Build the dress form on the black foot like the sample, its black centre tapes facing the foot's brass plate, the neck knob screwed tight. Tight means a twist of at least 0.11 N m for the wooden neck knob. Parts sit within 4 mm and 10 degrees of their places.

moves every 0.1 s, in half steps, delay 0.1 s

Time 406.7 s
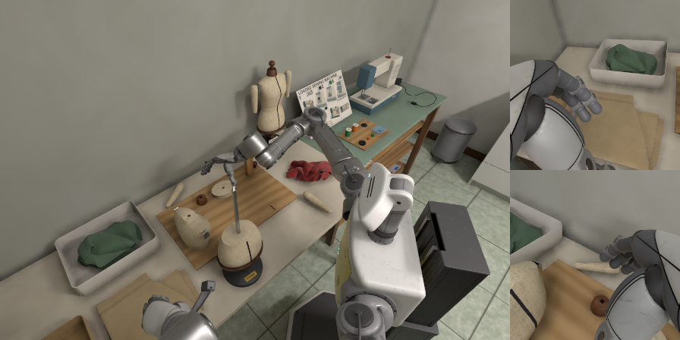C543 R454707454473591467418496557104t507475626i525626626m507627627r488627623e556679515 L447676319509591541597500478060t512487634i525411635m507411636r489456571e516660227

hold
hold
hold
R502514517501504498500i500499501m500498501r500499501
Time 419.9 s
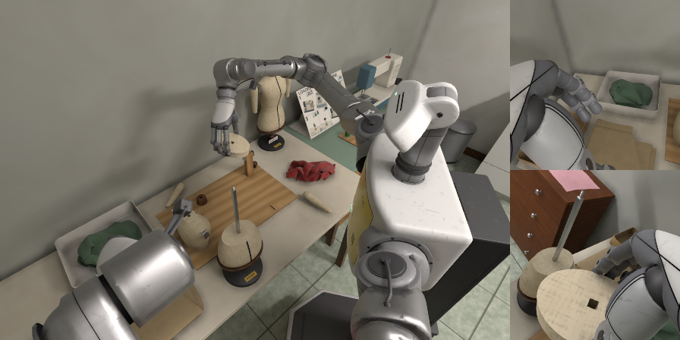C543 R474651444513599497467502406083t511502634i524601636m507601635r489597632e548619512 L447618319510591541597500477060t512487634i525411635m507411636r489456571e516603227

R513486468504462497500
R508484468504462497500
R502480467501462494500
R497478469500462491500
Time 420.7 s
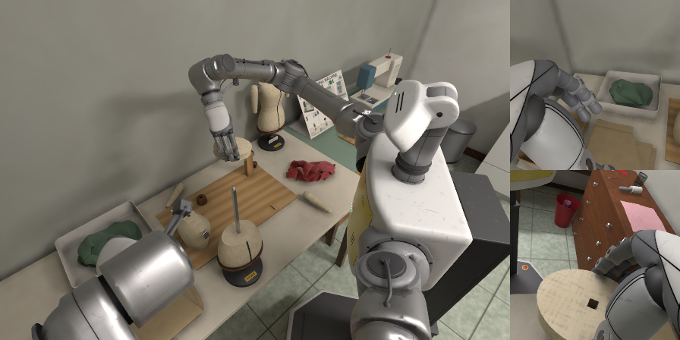C543 R475644432519598508522504402083t511502634i525601636m507601635r489597632e525619499 L447619319509591541597500478060t512487634i525411635m507411636r489456571e516603227

R488472464500464488500e434486434
R492474457501464487500e436484429
R496476441500464488500e434486421
R502482421500466488500e437492415
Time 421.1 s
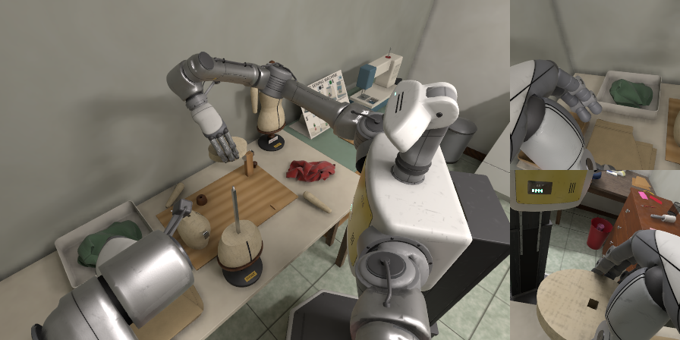C543 R472639424525596513546500411083t511502634i524601636m507601635r489597632e512617486 L447619319509591541597500478060t512487634i525411635m507411636r489456571e516603226

R514490407499478493500
R524502402500488496500
R527506410
R525508425
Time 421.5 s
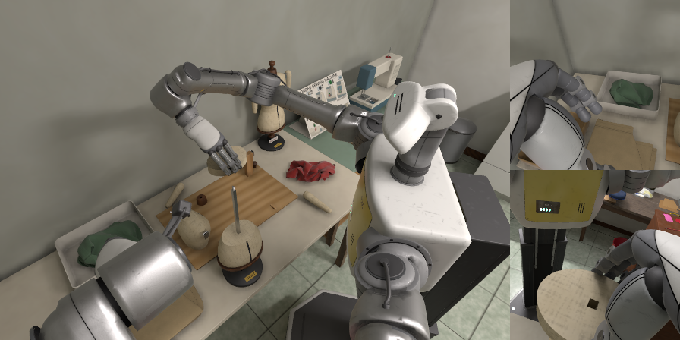C543 R474637406528594518561497421083t511502634i524601636m507601635r489597632e502616472 L447619319510591541597500478060t512487634i525411635m507411636r489456571e516603227

R520506443
R516506459e489496478
R510502478e493498487
Re499500497
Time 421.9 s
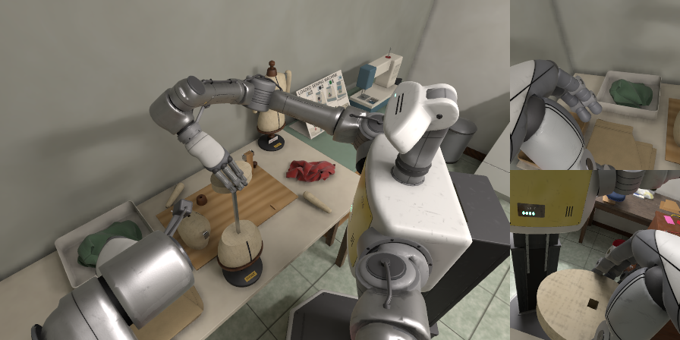C543 R477639392528594518561497421083t511502634i524601636m507601635r489597632e498616465 L447618319509591541597500478060t512487634i525411635m507411636r489456571e516603227

hold
R505498503
R504500502
R503510504499500502500
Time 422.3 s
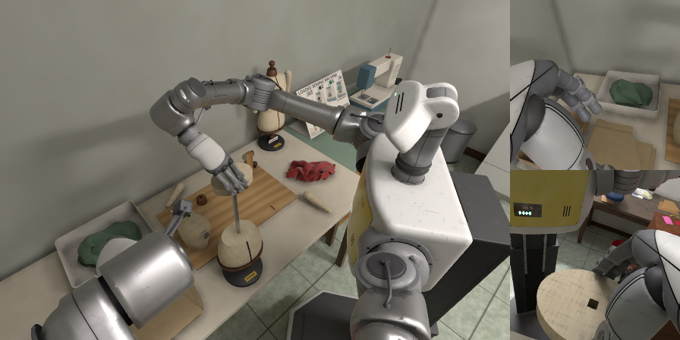C543 R478639391528594517561497421083t511502634i524601636m507601635r489597632e498615465 L447619319510591541597500477060t512487634i525411635m507411636r489456571e516603227

R503520504
R503524504497500501500
R503524504
R503524504
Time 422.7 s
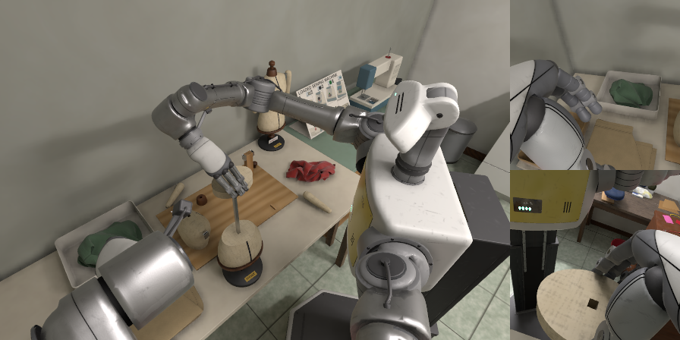C543 R478642392527595517561496421083t511502634i524601636m507601635r489597632e498618466 L447619319510591541597500478060t512487634i525411635m507411636r489456571e516603227

R504524502
R504524502
R504524502
R504534502
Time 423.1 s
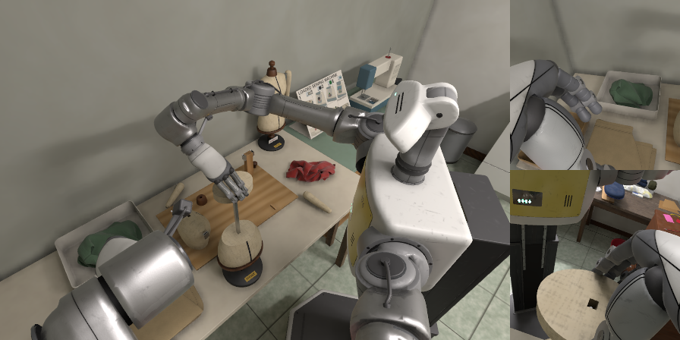C543 R478648392527595516561496421083t511502634i524601636m507601635r489597632e498622467 L447618319510591541597500477060t512487634i525411635m507411636r489456571e516603227

R504546502
R503566504e498536504
R504578502
R502588501
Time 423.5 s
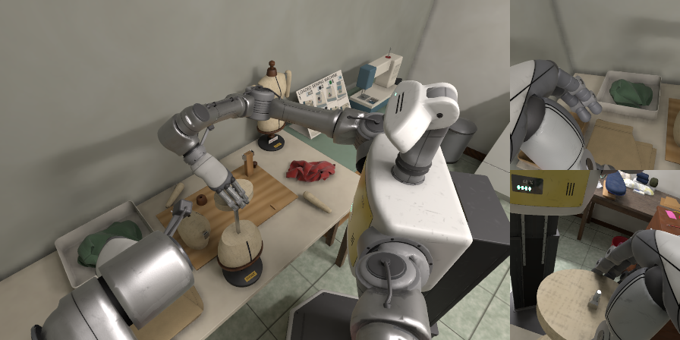C543 R477657392528595516561496421083t511502634i524601636m507601635r489597632e498627468 L447618319510591541597500477060t512487634i525411635m507411636r489456571e516603227

R502590501
R502590501
R504588502e504548500
R504586502
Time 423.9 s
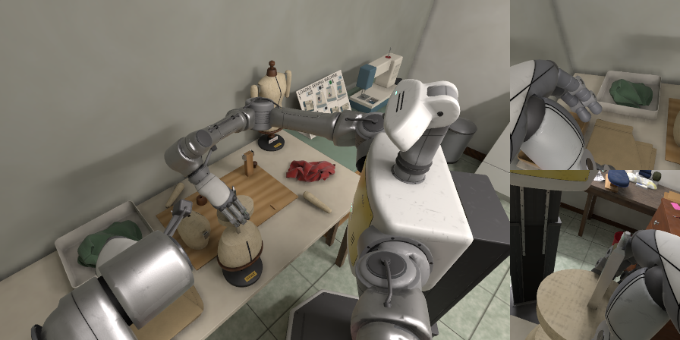C543 R477676392528595516561496421083t511502634i524601636m507601635r489597632e499639468 L447619319510591541597500477060t512487634i525411635m507411636r489456571e516602226

R503578504
R502564501
R502550501
R504536502
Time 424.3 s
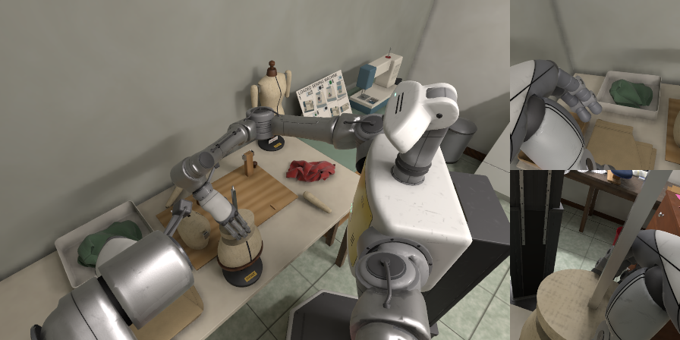C543 R477693392528595516561496421083t511502634i524601636m507601635r489597632e500648468 L447618319509591541597500478060t512487634i525411635m507411636r489456571e516603227

R504522502
R504518502
R502514501
R502508501
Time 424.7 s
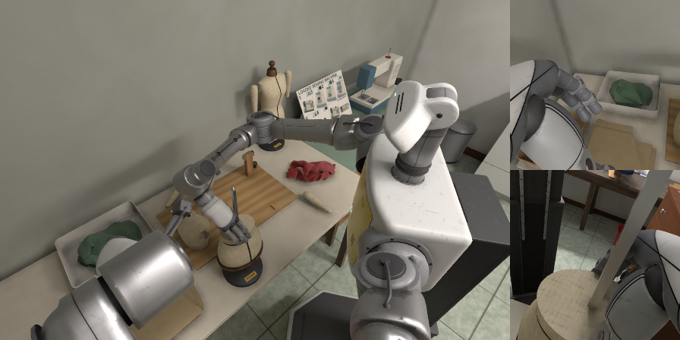C543 R477699392528595516561496421083t511502634i524601636m507601635r489597632e501652468 L447618319510591541597500478060t512487634i525411635m507411636r489456571e516603227

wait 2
R504500502t502515501i499494501m500495500r500498500
Rt500501500i500500501m500499500r500500501
Rt500499500i500501500m500501500r500501500
hold
Rt500500501i500501500m500501500r500501500
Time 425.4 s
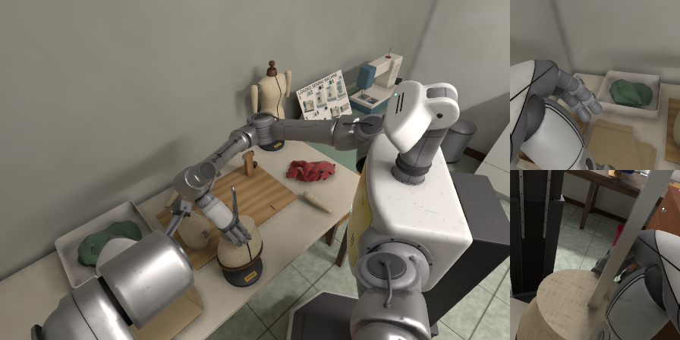C543 R477700392527595516561496421087t510499634i525602637m507602635r488599632e501652468 L447619319510591541597500478060t512487634i525411635m507411636r489456571e516603227

Rt500500501m500501500r500501500
Rt499496500i500504500m500505500r500505500
Rt499492499i500509498m500508500r500511500
Rt499490498i500512496m500511499r500513499
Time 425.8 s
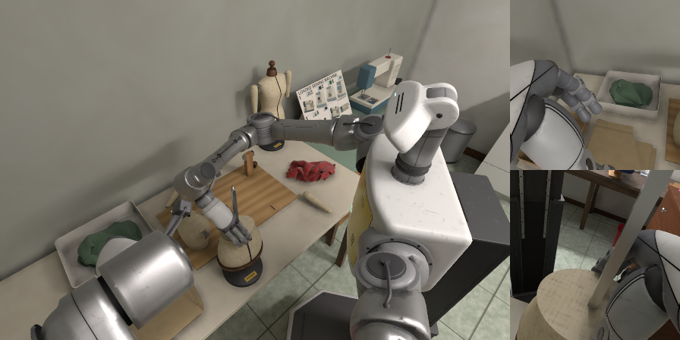C543 R477700392527595516561496421093t510496634i525606637m507606636r488603632e501652468 L447619319510591541597500477060t512487634i525411635m507411636r489456571e516603227

Rt499490496i500513494m500511497r500513496
Rt499490495i500513493m500511495r500512495
Rt499489494i500512491m500510493r500510494
Rt499488495i500511491m500510493r500509494
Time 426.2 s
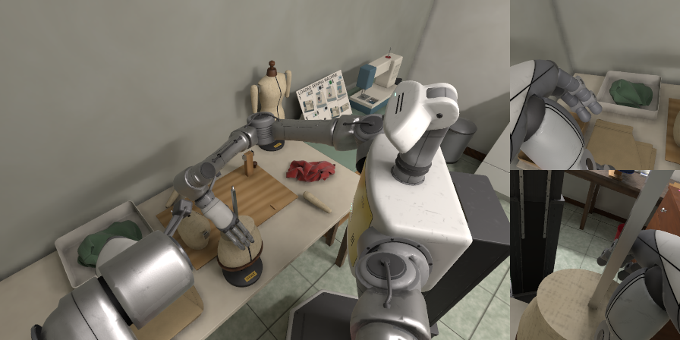C543 R477700392527595516561496421104t508483629i525623629m507620631r488620627e501652468 L447618319510591541597500477060t512487634i525411635m507411636r489456571e516603227

Ri500507495r500508495
Ri500503499
Ri500499501
Ri500497502
hold
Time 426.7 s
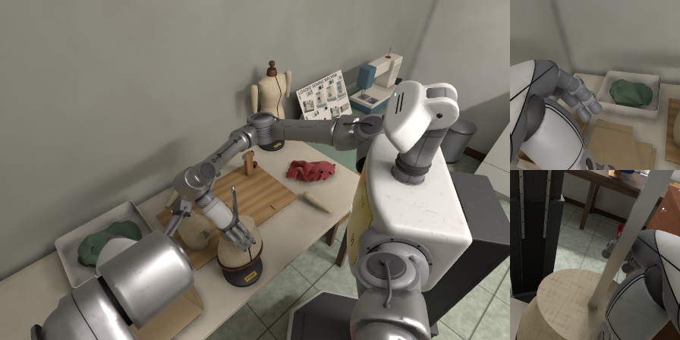C543 R477700392527595516561496421104t507473625i525630623m507628626r488629622e501652468 L447618319510591541597500478060t512487634i525411635m507411636r489456571e516603227

R492494493
R475484479
R459474466
R448466458
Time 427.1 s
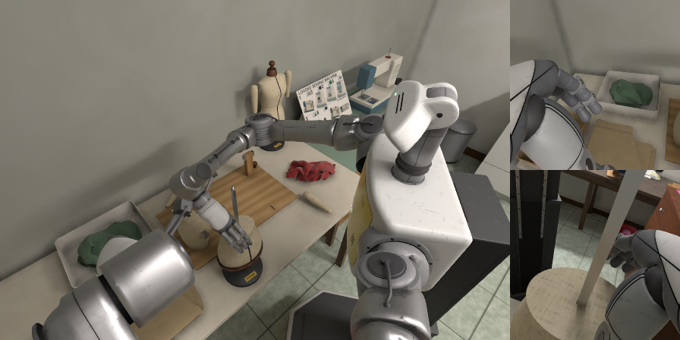C543 R473698389528595516561496421104t507473625i525628625m507628625r488629622e499652465 L447618319509591541597500478060t512487634i525411635m507411636r489456571e516603227

R442458459502502501500
R440446467500508500500e472456439
R444432490499516502500
R450418516500524500500
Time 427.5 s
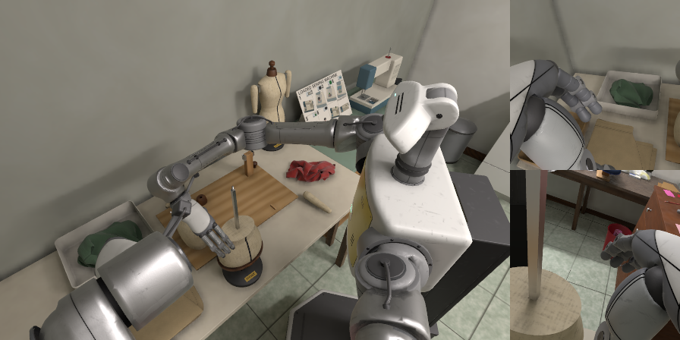C543 R461689381529594515558495419104t507473625i525628625m507628625r488629622e493645452 L447619318510591541597500478060t512487634i525411635m507411636r489456571e516603227

R458412539500530500500
R464406549498534499500
R468406553499536497500e509446534
R468406553499536497500e512446532
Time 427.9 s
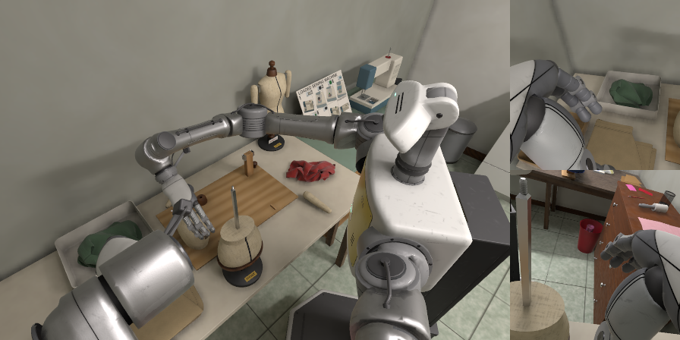C543 R452671388532594508539495408104t507473625i525628625m507628625r488629622e493635455 L447618319510591541597500477060t512487634i525411635m507411636r489456571e516603227

R468406551499536497500e509444525
R468408551499534497500
R470414550501532498500
R475422546501530498500
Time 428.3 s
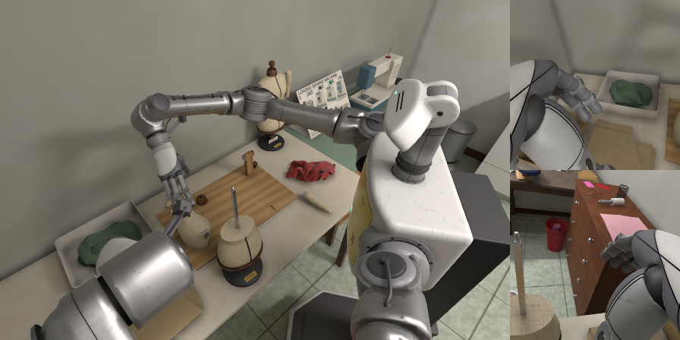C543 R445652398535594499515494401104t507473625i525628625m507628625r488629622e495624462 L447619319510591541597500477060t512487634i525411635m507411636r489456571e517602226

R480434537499524497500
R485448531498518499500
R492466518500512500500
R499484511
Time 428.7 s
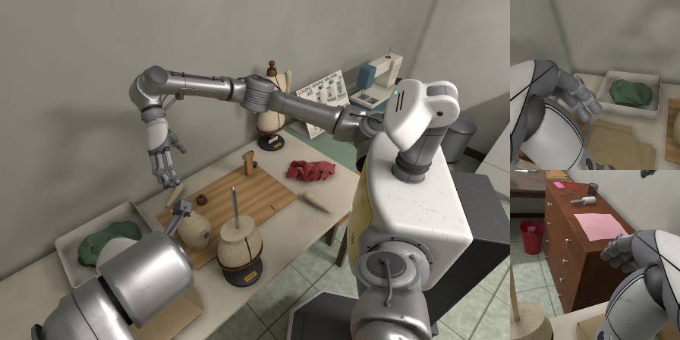C543 R440640405536593493499493400104t507473625i525628625m507628625r488629622e497617465 L447619319510591541597500477060t512487634i525411635m507411636r489456571e517602226

hold
hold
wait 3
R505500503
hold
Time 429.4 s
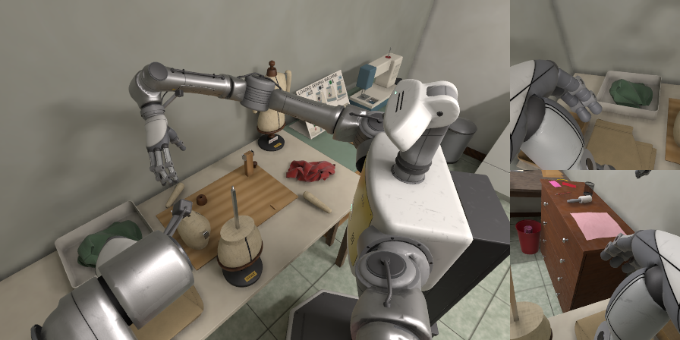C543 R440639406536593493497494400104t507473625i525628625m507628625r488629622e498616465 L447618319510591541597500478060t512487634i525411635m507411636r489456571e517602226

hold
R505498503
hold
Re498496492 Le491510504
R504504500 L504502502
R504512502e498512492 L504512502e491520504
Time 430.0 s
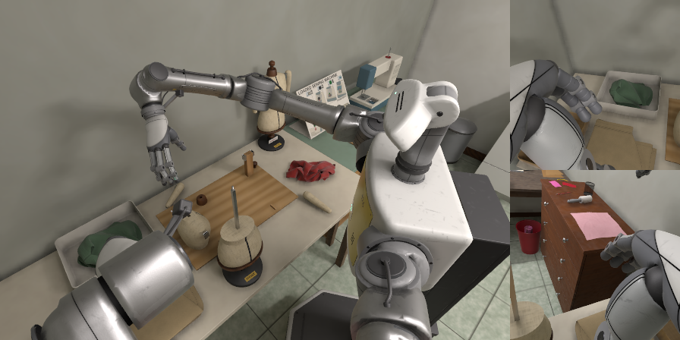C543 R440639406536593493497494400104t507473625i525628625m507628625r488629622e498615465 L447619319510591541597500478060t512487634i525411635m507411636r489456571e516603226

R504522502e495526493 L504522502e492528502
R504534502e495536493 L504534502e492538502
R504542502e497542494 L504540502e495540502
R504550502e496548495 L504550502e497544501
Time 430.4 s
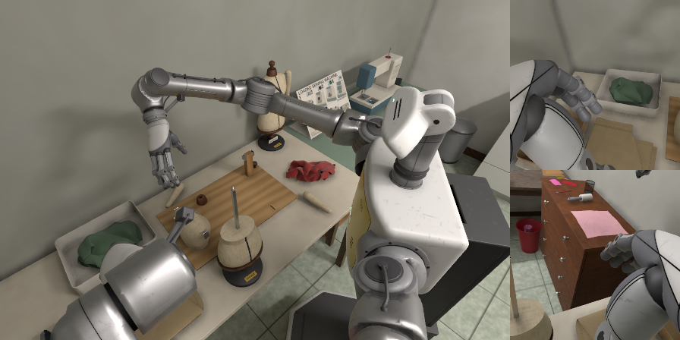C543 R440644406536593493497494400104t507473625i525628625m507628625r488629622e498620465 L447623319510591541597500478060t512487634i525411635m507411636r489456571e516607226

R504546502e497546494 L504546502e495544502
R504540500e497542494 L504540502e494544503
R504538500e498542492 L504538502e492546502
R504538502e497544494 L504540502e492546502
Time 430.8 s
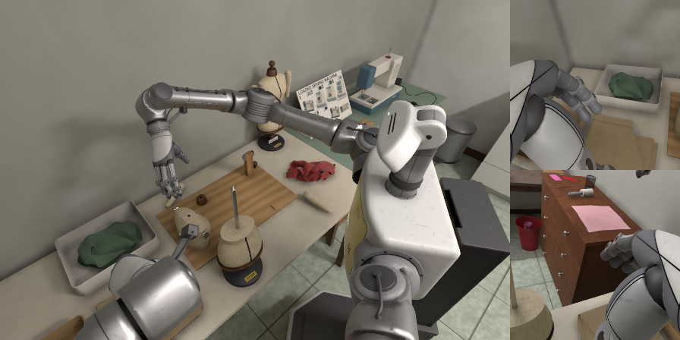C543 R440653406536593493497494400104t507473625i525628625m507628625r488629622e498629466 L447633319510591541597500477060t512487634i525411635m507411636r489456571e517616226

R504534502e495540493 L504534502e492542502
R504534502e497536494 L504532502e494538503
R504536502e497538494 L504534502e494540503
R504536502e497540494 L504536502e494542503
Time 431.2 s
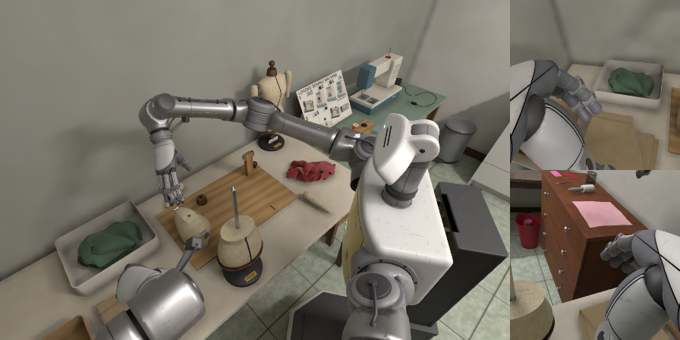C543 R440661406536593493497494400104t507473625i525628625m507628625r488629622e498637466 L447641319510591541597500478060t512487634i525411635m507411636r489456571e517624226

R504536500e497540494 L504538502e494544503
R504540500e497542494 L504540502e494546503
R504544502e497546494 L504544502e495548502
R504542502e497546494 L504540502e494546503
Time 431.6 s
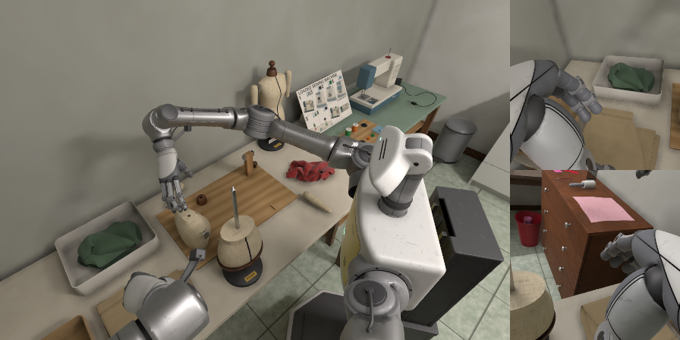C543 R440670406536593493497494400104t507473625i525628625m507628625r488629622e498645466 L447649319510591541597500477060t512487634i525411635m507411636r489456571e517632226

R504542502e497546494 L504540502e494548503
R504544502e497546494 L504542502e494550503
R504548502e497550494 L504548502e495552502
R504546502e497550494 L504546502e493552501
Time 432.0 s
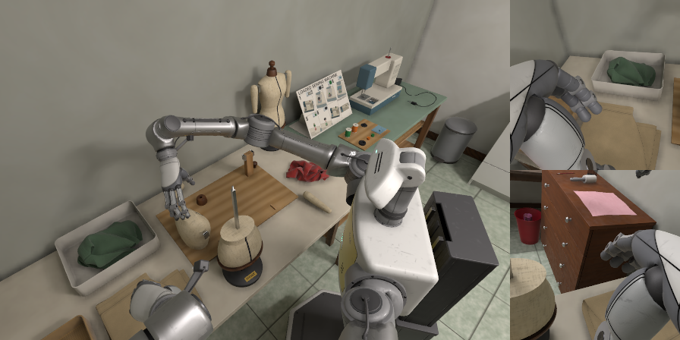C543 R440679406536593493497494400104t507473625i525628625m507628625r488629622e498654466 L447659319510591541597500478060t512487634i525411635m507411636r489456571e517642226

R504542502e497546494 L504540502e492548502
R504538502e497542494 L504538502e494544503
R504540502e497544494 L504542502e495546502
R504540502e497544494 L502540501e495546502
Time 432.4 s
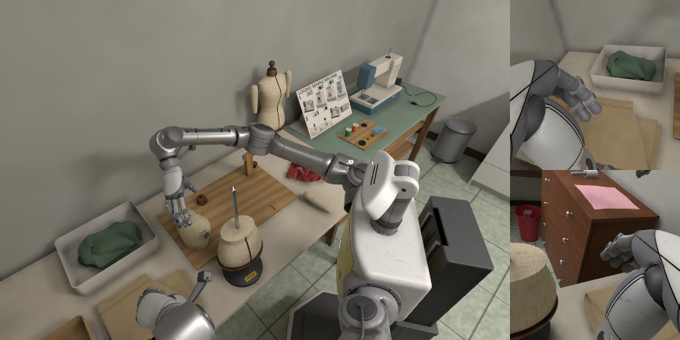C543 R440688406536593493497494400104t507473625i525628625m507628625r488629622e498664466 L447668319510591541597500478060t512487634i525411635m507411636r489456571e517651226

R504538502e497542494 L502536501e492546502
R504530502e498536492 L504528502e491542504
R504520502e496526491 L504520502e491534504
L504508502e492520502
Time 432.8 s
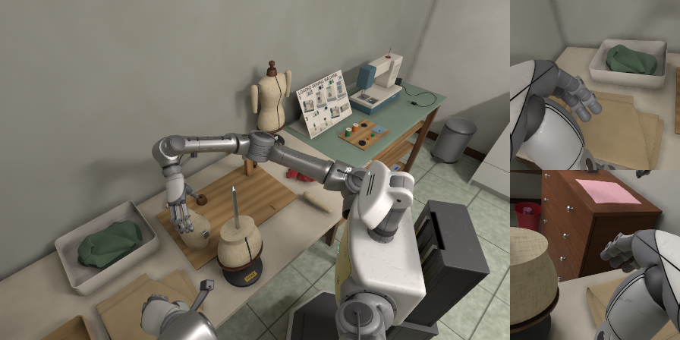C543 R440696406536593493497494400104t507473625i525628625m507628625r488629622e498672465 L447676319510591541597500478060t512487634i525411635m507411636r489456571e516660226

hold
R504500500
L504500502
hold
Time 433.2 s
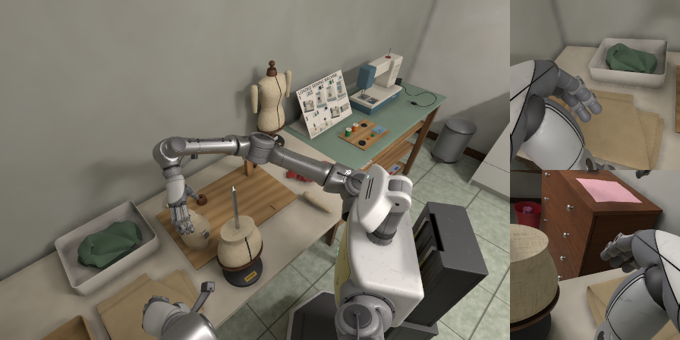C543 R440697406536593493497494400104t507473625i525628625m507628625r488629622e498673465 L447677319509591541597500478060t512487634i525411635m507411636r489456571e516662227

hold
R496506511500506500500
R489512524498516499500
R479520539499524497500
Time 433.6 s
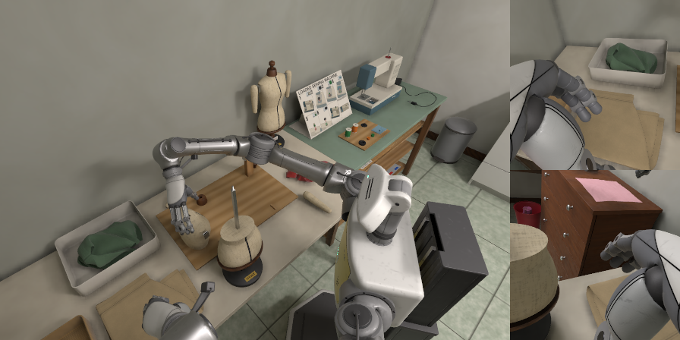C543 R440698406536593493496494400104t507473625i525628625m507628625r488629622e498674466 L447677319510591541597500478060t512487634i525411635m507411636r489456571e516662227

R472526546499530497500
R470530550499534497500
R470530550501534498500
R469530552500534500500
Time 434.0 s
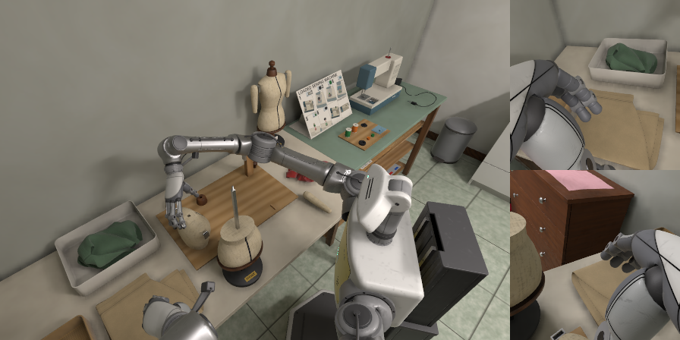C543 R434703414536592485476493403104t507473625i525628625m507628625r488629622e501677471 L447677319510591541597500477060t512487634i525411635m507411636r489456571e516662227

R469532552498534499500
R471530553498534499500
R471532553499536497500e511510522
R472538546501534498500
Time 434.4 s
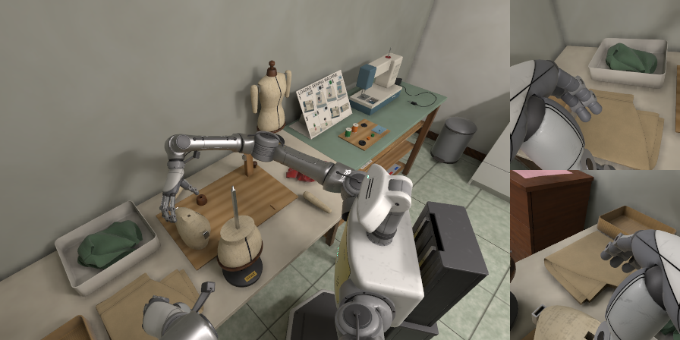C543 R427710424532592476453494412104t507473625i525628625m507628625r488629622e504681477 L447677319510591541597500478060t512487634i525411635m507411636r489456571e516662226

R478548540501532498500
R489556524500522500500
R502560508
R509554496
